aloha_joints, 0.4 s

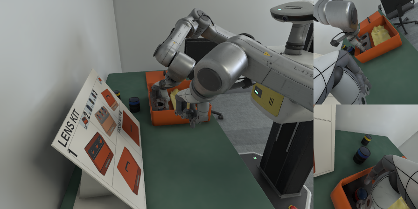R joints 120 21 -104 70 -82 95 -57, 626 40 888, 0 0 -100, 52 -85 0, 25, tips 14 22 134, 16 80 136, 6 47 79, -11 43 71. L joints 75 85 -47 108 126 -76 -30, 561 305 973, 0 0 -100, -25 97 0, 0, tips 23 -48 87, 19 -51 134, 6 -47 81, -11 -44 72. Torso joints 498. Base. Camera 698 751 1300, -7 -87 -49, -99 10 -3
[1.318, 1.488, -0.813, 1.891, 2.204, -1.323, -0.517, 0.00, 0.023, -0.048, 0.087, 0.019, -0.051, 0.134, 0.006, -0.047, 0.081, -0.011, -0.044, 0.072, 2.091, 0.366, -1.812, 1.215, -1.431, 1.654, -0.998, 0.24, 0.014, 0.022, 0.134, 0.016, 0.080, 0.136, 0.006, 0.047, 0.079, -0.011, 0.043, 0.071, 0.498, 0.000, 0.000, 0.000]

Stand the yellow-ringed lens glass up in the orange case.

[1.318, 1.486, -0.813, 1.890, 2.203, -1.323, -0.516, 0.00, 0.023, -0.048, 0.086, 0.018, -0.051, 0.134, 0.006, -0.047, 0.081, -0.011, -0.043, 0.072, 2.107, 0.455, -1.806, 1.180, -1.470, 1.633, -1.189, 0.26, 0.014, 0.020, 0.134, 0.016, 0.082, 0.136, 0.006, 0.047, 0.080, -0.011, 0.043, 0.071, 0.498, 0.000, 0.000, 0.000]
